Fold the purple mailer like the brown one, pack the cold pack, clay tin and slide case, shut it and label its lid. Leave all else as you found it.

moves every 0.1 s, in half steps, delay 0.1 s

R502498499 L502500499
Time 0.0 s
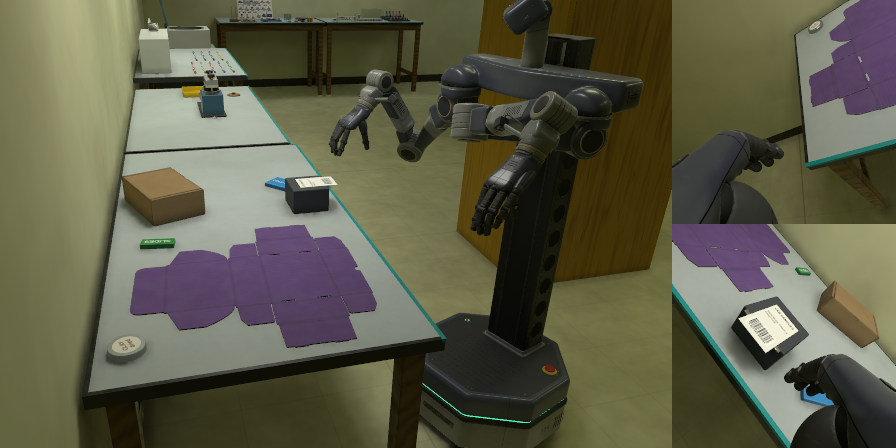C525 R517636700500600500420500440096t515488623i521606624m504606625r487607622l472604602e573645746 L584616518500600500580500559096t515512623i521394624m504394625r487393622l472396602e586586599

R502492499 L502494499
R504480499e498482501 L504480501e500482500
R504464499e500466500 L504464501e500464500
R503450501e496454501 L504452501e499456498
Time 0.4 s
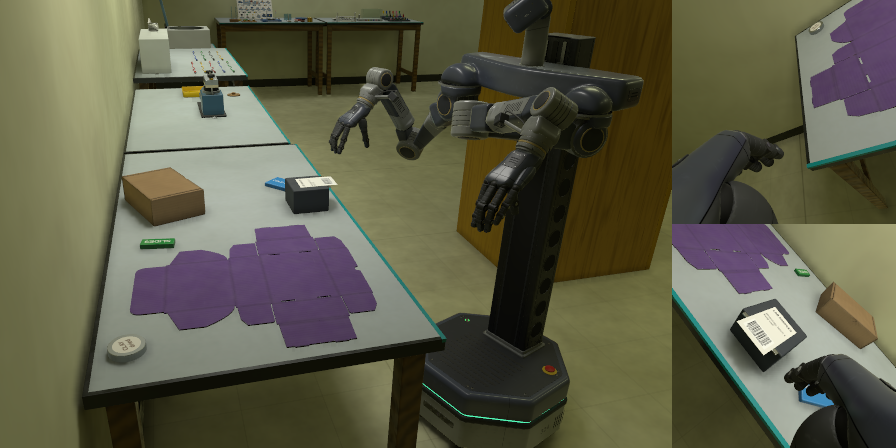C525 R517633699500600500420500440096t515488623i521606624m504606625r487607622l472604602e572643746 L584613518500600500580500559096t515512623i521394624m504394625r487393622l472396602e586585599

R503448501e492452503 L504450499e501456497
R502456499e496458501 L502456499e501460497
R502462499e500462500 L502462499e500462500
R504464499e503464497 L502466499e500464500
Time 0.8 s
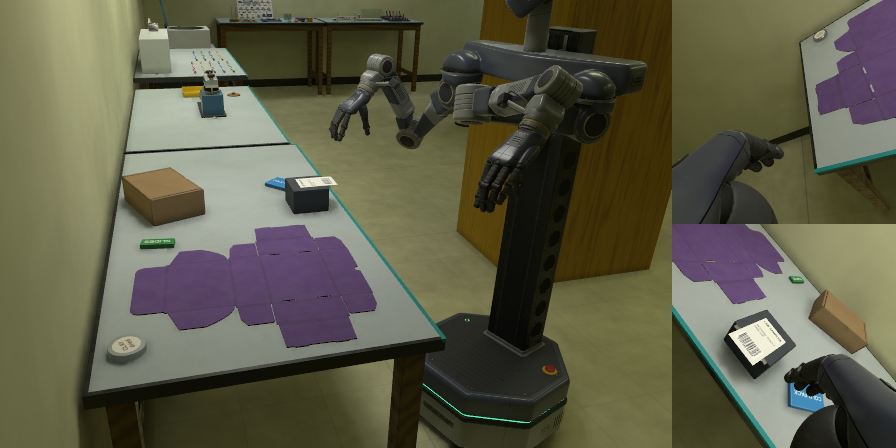C525 R517622699500600500420500440096t515488623i521606624m504606625r487607622l472604602e571633747 L584603518500600500580500559096t515512623i521394624m504394625r487393622l472396602e586575599

R504472501e509472495 L504474501e498468501
hold
hold
hold
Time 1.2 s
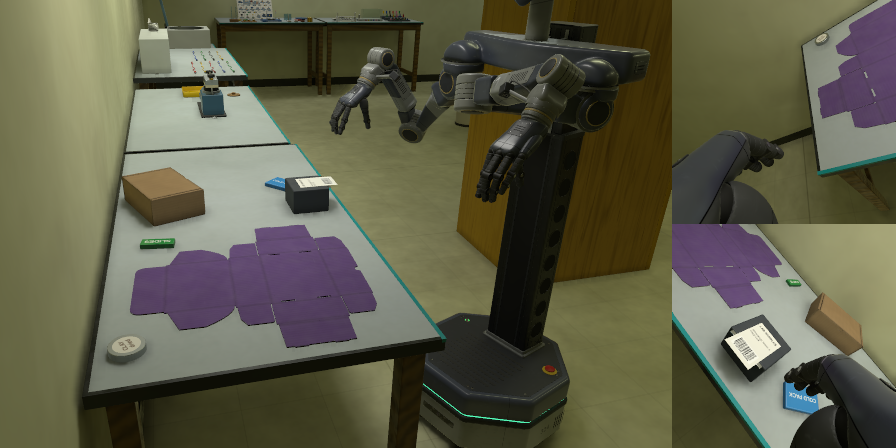C525 R518618700500600500420500441096t515488623i521606624m504606625r487607622l472604602e573627746 L585599518500600500580500559096t515512623i521394624m504394625r487393622l472396602e586569599

hold
L502498499
B501501499
B505504496
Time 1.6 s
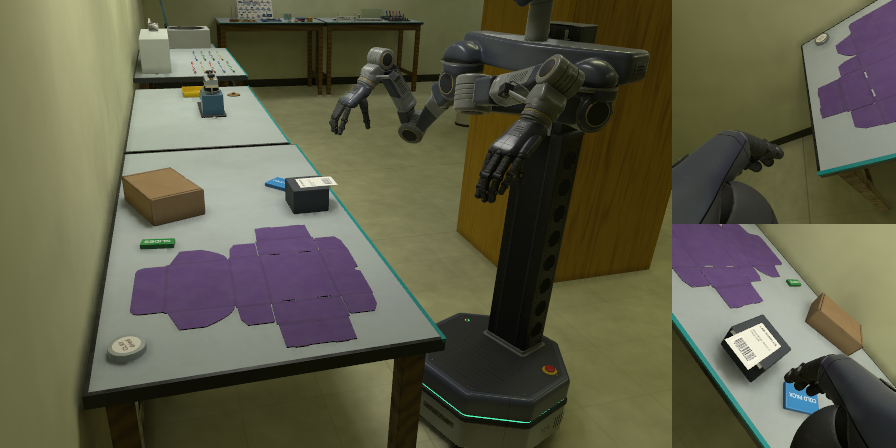C525 R517618700500600500420500440096t515488623i521606624m504606625r487607622l472604602e573628746 L584598518500600500580500559096t515512623i521394624m504394625r487393622l472396602e586569599

B513509490
B522515484
B530520478
B537525473
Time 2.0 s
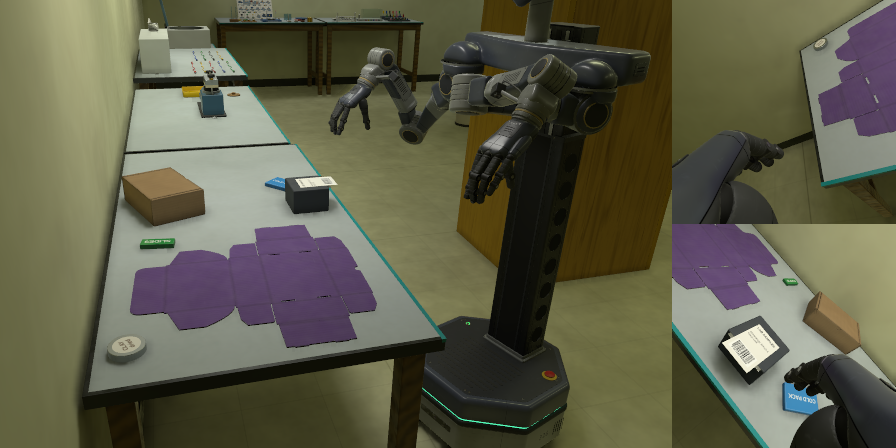C525 R516618697500600500418500443096t515488623i521606624m504606625r487607622l472604602e573627742 L577598513500600500583500556096t515512623i521394624m504394625r487393622l472396602e582569595

B544529468
B549532465
B552534462
B554535460
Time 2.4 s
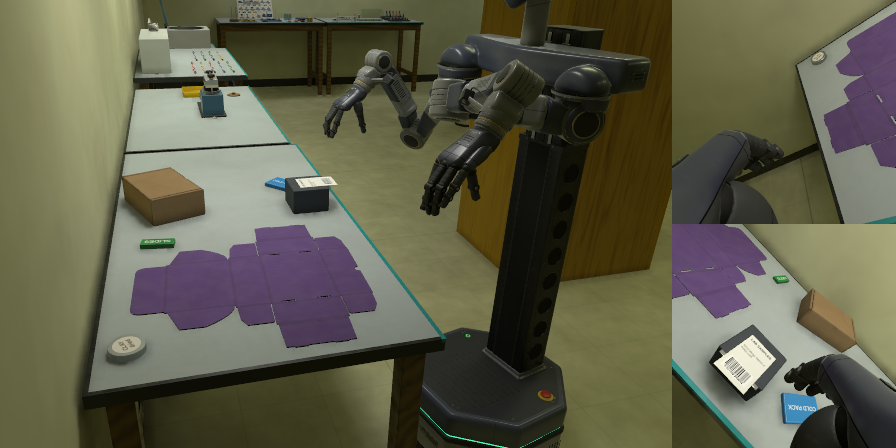C525 R511618687500600500412500452096t515488623i521606624m504606625r487607622l472604602e572627728 L553598498500600500588500548096t515512623i521394624m504394625r487393622l472396602e568569580

B556536459
B556536459
B554536460
B552534462
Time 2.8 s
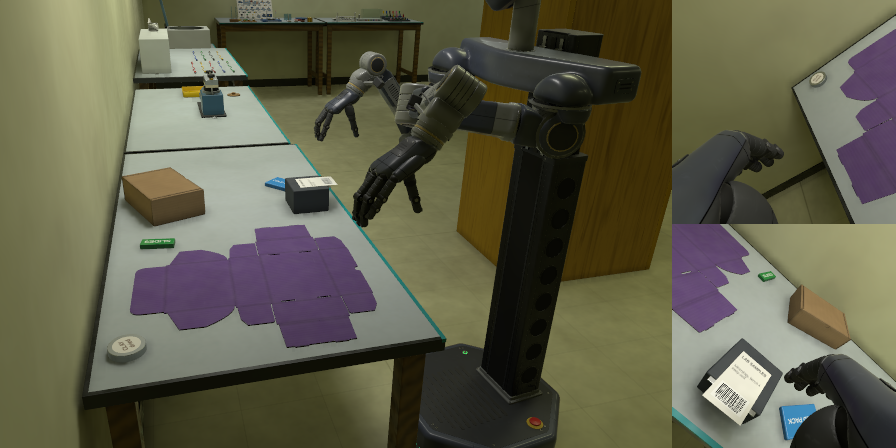C525 R504618676500600500407500463096t515488623i521606624m504606625r487607622l472604602e570628709 L522599483500600500593500536096t515512623i521394624m504394625r487393622l472396602e548569564

B548532465
B543528468
B536524473
B529519478
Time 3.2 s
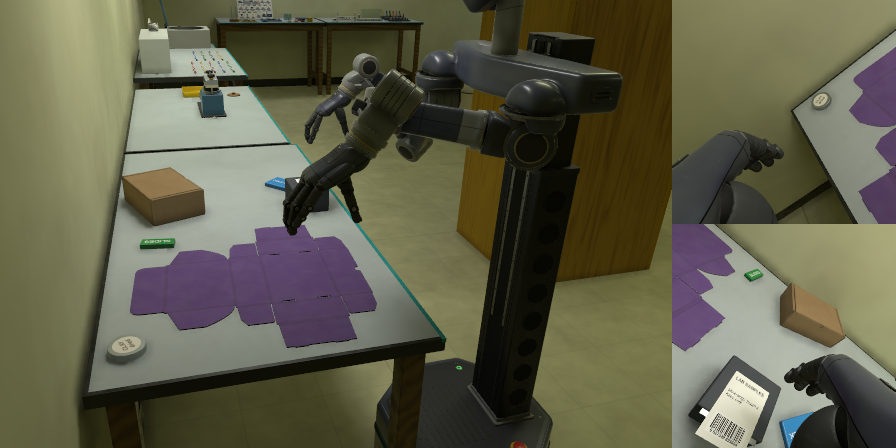C525 R497618668501600500404501473096t515488623i521606624m504606625r487607622l472604602e566628693 L495599474500600500596500527096t515512623i521394624m504394625r487393622l472396602e528569551

B521515484
B513510490
B505504496
hold
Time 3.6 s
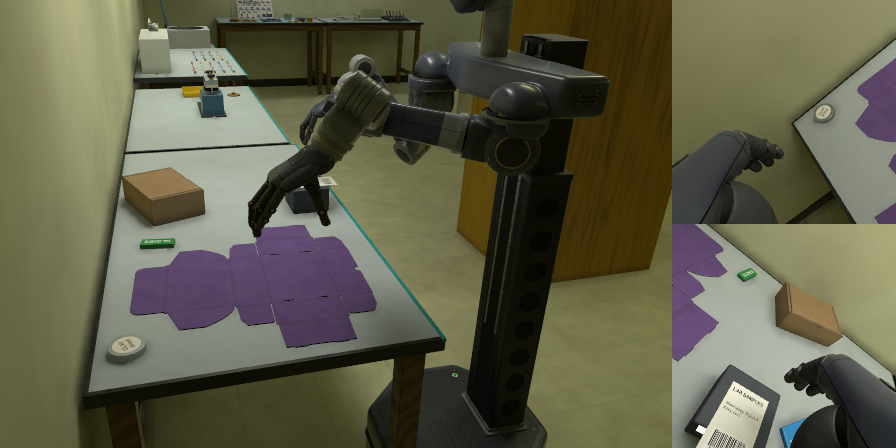C525 R494618665501600500403501477096t515488623i521606624m504606625r487607622l472604602e564628686 L483599471500600500597500522096t515512623i521394624m504394625r487393622l472396602e518569546

hold
hold
hold
hold
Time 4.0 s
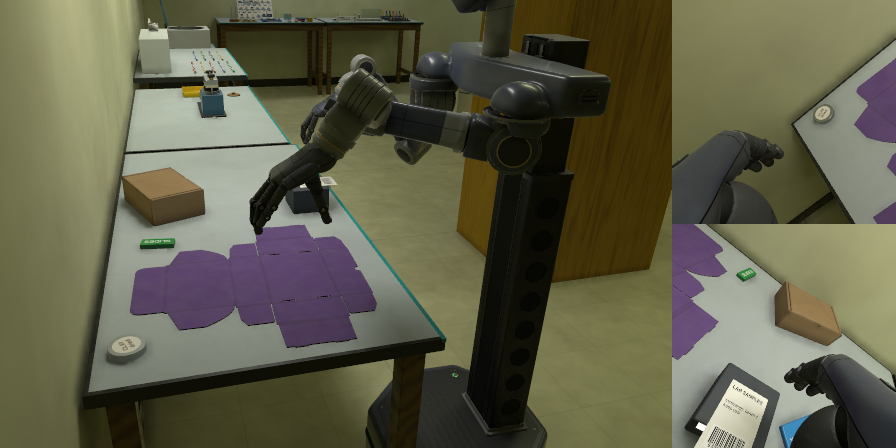C525 R495618666500600500403500477096t515488623i521606624m504606625r487607622l472604602e564628686 L484598472500600500597500522096t515512623i521394624m504394625r487393622l472396602e518569546

hold
hold
hold
hold
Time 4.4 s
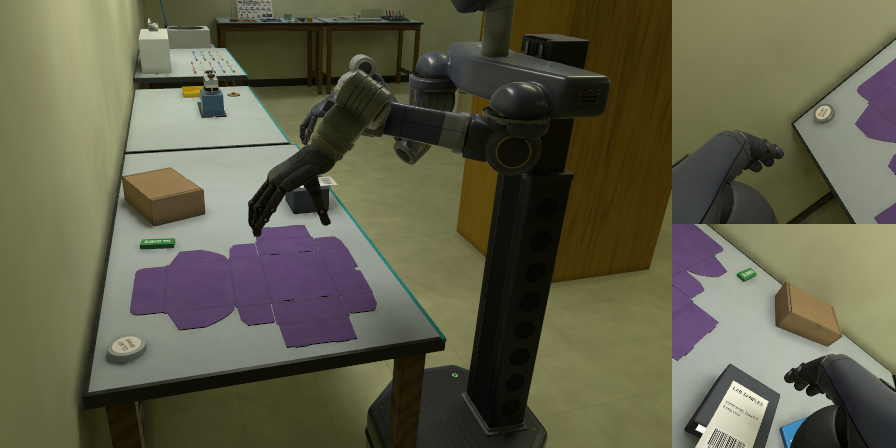C525 R495618665500600500403500477096t515488623i521606624m504606625r487607622l472604602e564627686 L484598472500600500597500522096t515512623i521394624m504394625r487393622l472396602e518569546

hold
Li499500500m500507500r500502500
Li497500500m500533494r500520501l501508504
Li495500500m501555473r501551487l503537506
Li495500500m502551457r502562458l507561486
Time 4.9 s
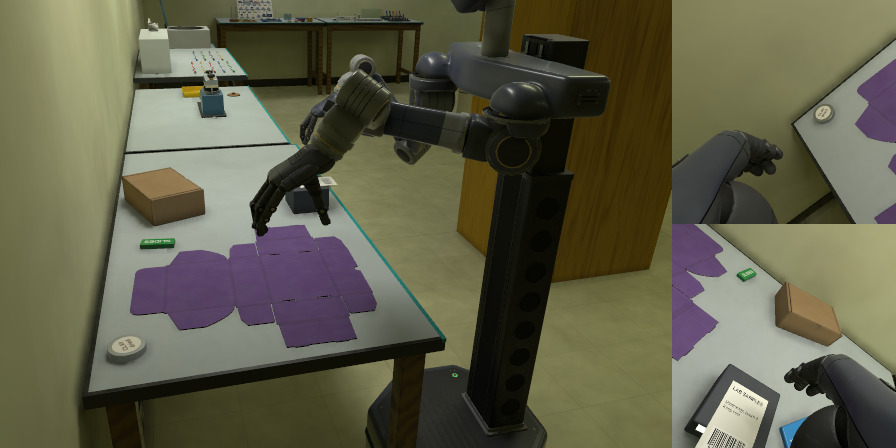C525 R495618665500600500403500477096t515488623i521606624m504606625r487607622l472604602e564628686 L484598472500600500597500522092t515512623i519394624m504416623r487406623l472401605e518569546

Lm502528461r502542447l506553460
Lr502516462l505527456
Lm500503491r501502486l501504474
Lm500500494r500500498l500500491
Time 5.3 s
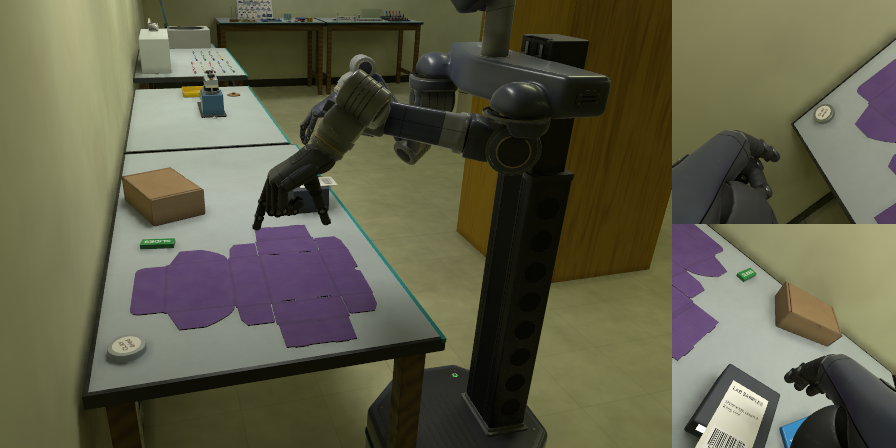C525 R495618665500600500403500477096t515488623i521606624m504606625r487607622l472604602e564628686 L484598472500600500597500522072t515512623i515395624m506456580r490460572l479462572e518569546

Lm500500496r500500498
Rm500499500 Ll500500498
Ri498500500m500488501r500494501l500499500 Lr500500498l500500498
Ri496500500m500457488r500467498l502482507 Lr500500498
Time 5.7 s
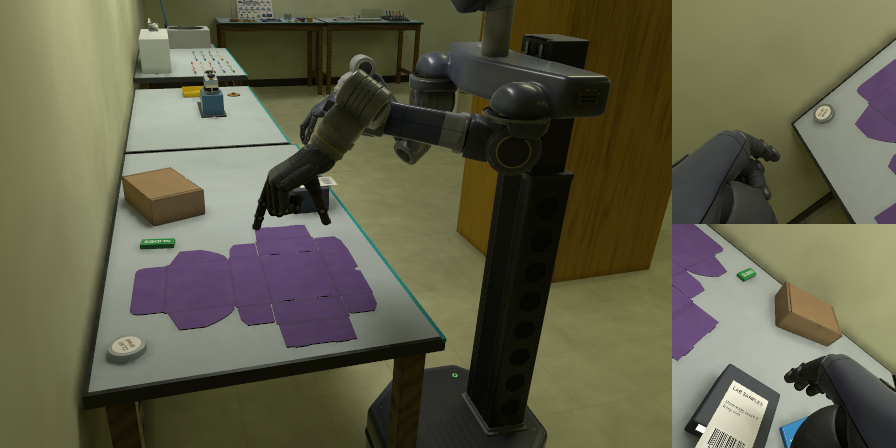C525 R495618665500600500403500477096t515488623i521606624m504606625r487607622l472604602e564628686 L484598472500600500597500522072t515512623i515395624m506457575r490461568l479461562e518569546

Ri495500500m502442464r502438474l505451500 Ll500500498
Rm502456455r502445453l507438474 Lr500499499
Ri498500500m502480465r503469452l505456455
Rl503484459
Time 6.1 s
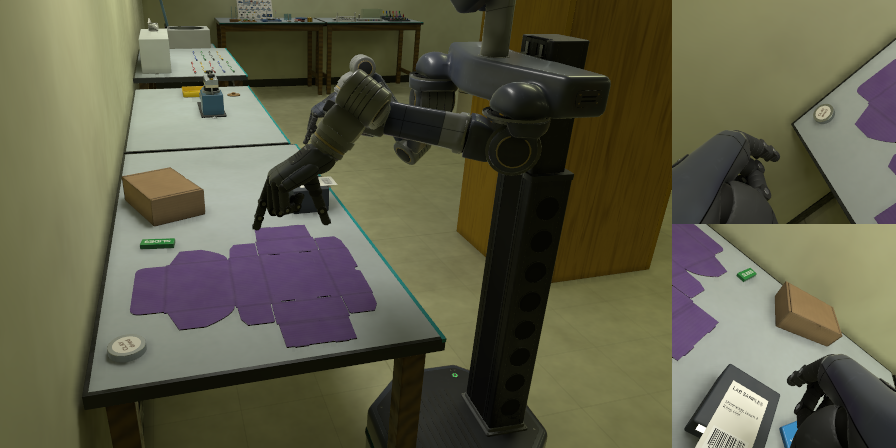C525 R495618665500600500403500477072t515488623i516604624m506546586r490542587l478544591e564628686 L484598472500600500597500522072t515512623i515395624m506457575r490460566l478461560e518569546

Rm500498493r500499491l500499480
Rm500500496r500500497
Rr501500498l501500498
Rr500500498l501501499
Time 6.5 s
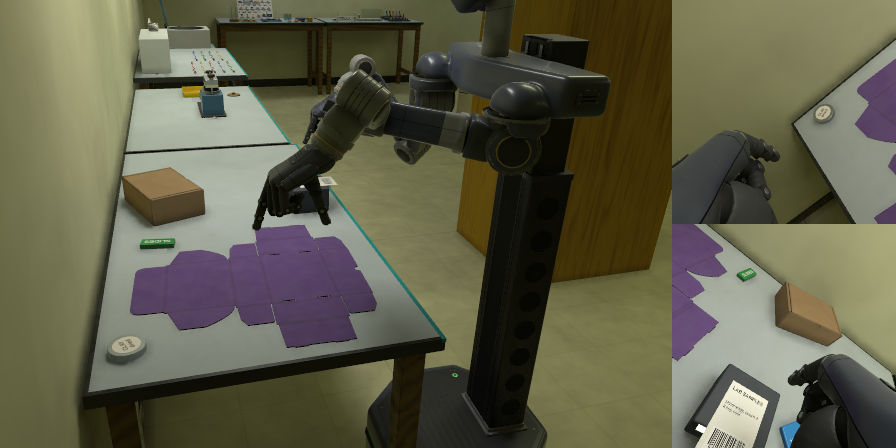C525 R495618665500600500403500477072t515488623i516605624m506544575r490539569l479538561e564628686 L484598472500600500597500522072t515512623i515395624m506457575r490460566l478461560e518569546

Rr500500498
hold
hold
Rr500501499
hold
Rr500501499
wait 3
L502500499500502500500
L500500500498504501500
L497500499498508501500
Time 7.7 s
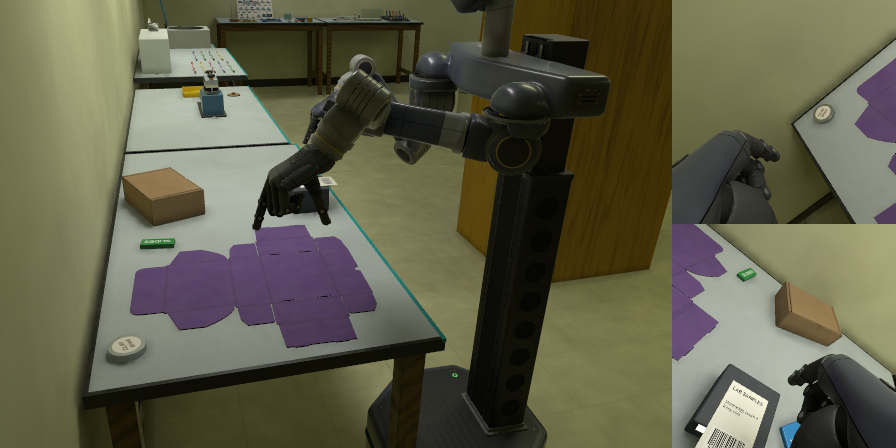C525 R495618665500600500403500477072t515488623i516605624m506544575r490540567l479539560e564628686 L484598472500600500598500522072t515512623i515395624m506457575r490460566l478461560e518569546

L496500499496512501500
L494502500494518500500
L490504501492522501500e496512489
L488504502492526501500e495516485
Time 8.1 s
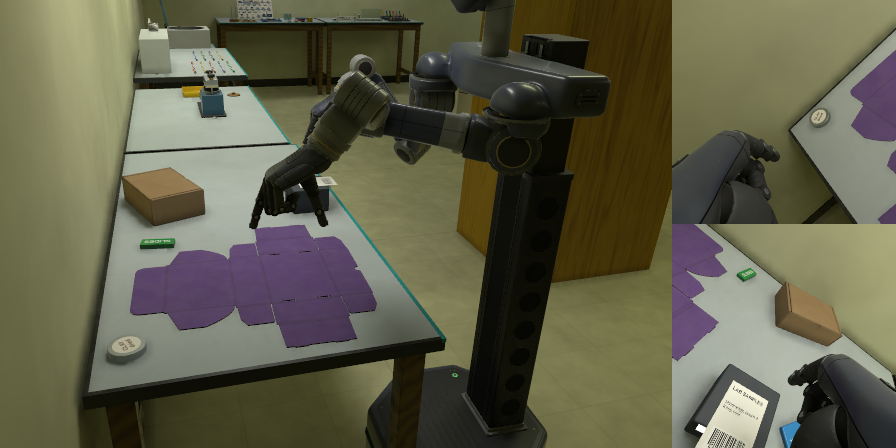C525 R495618665500600500403500477072t515488623i516605624m506544575r490540567l479539560e564628686 L482599472500600496599501513072t515512623i515395624m506457575r490460566l478461560e518569545

L486504503490530501500e495518485
L484504503488536502500e495518487
L482506504489540504500e495512480
L482508504487544505500e495516480
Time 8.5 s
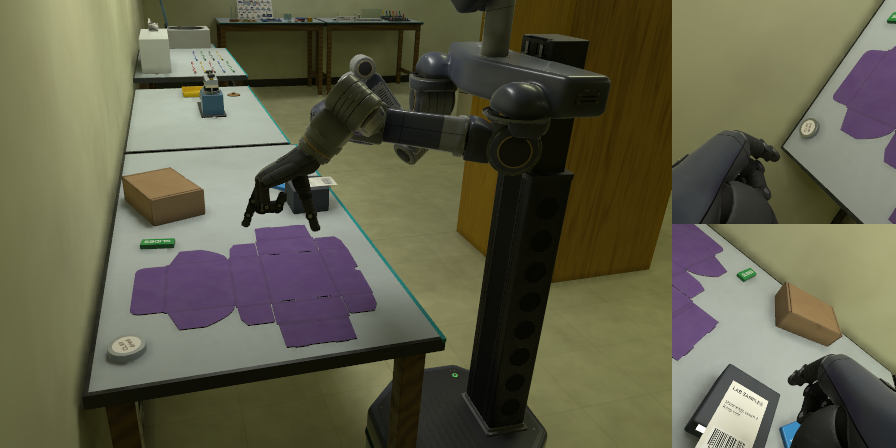C525 R495618665500600500403500477072t515488623i516605624m506544575r490540567l479539560e564628686 L479600473498599490600501493072t515512623i515395624m506457575r490460566l478461560e517573542

L481510506485546505500e495520480
L479510507484550508500e495524480
L477512508482554510500e496522476
L478514510483558512500e498522475
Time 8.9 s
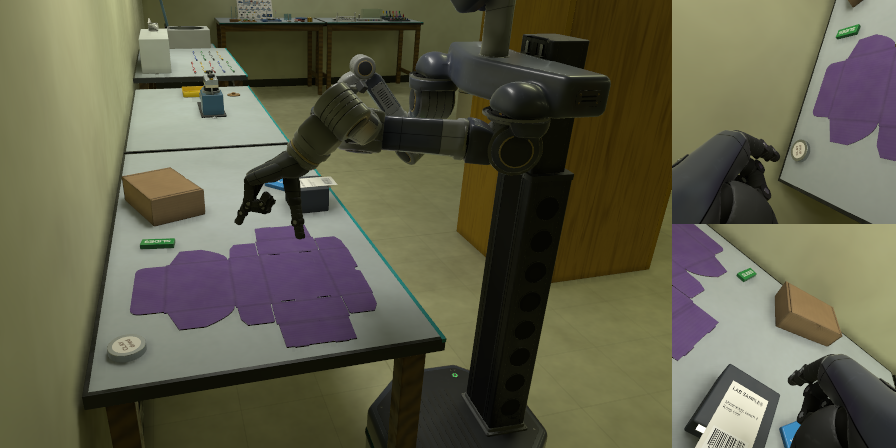C525 R495618665500600500403500477072t515488623i516605624m506544575r490540567l479539560e564627686 L473602474488597480589502455072t515512623i515395624m506457575r490460566l478461560e516577538

L477514512484564516500e498528469
L474512511484566522500e498534458
L477508506490556527500e500534458
L483496500503534527500e502534457
